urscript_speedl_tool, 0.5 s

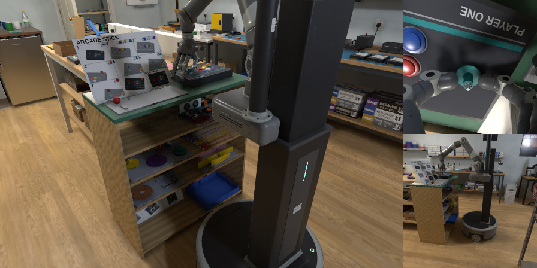R -74 400 1405, 0 100 0, -57 0 -82, 27, tips 0 -28 158, 30 100 174, 0 22 160, -30 101 174. Base. Camera 1335, -1 49 87, 100 2 0

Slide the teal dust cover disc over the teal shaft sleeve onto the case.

speedl(in_tool([0.000, 0.000, 0.007, 0.00, 0.00, 0.00]), a=5)
rq_move(211)
set_thumb([0.000, -0.008, 0.004])
set_index([0.000, 0.000, 0.000])
set_middle([0.000, 0.011, 0.005])
set_ring([0.000, 0.000, 0.000])
set_base([0.000, 0.000, 0.000])
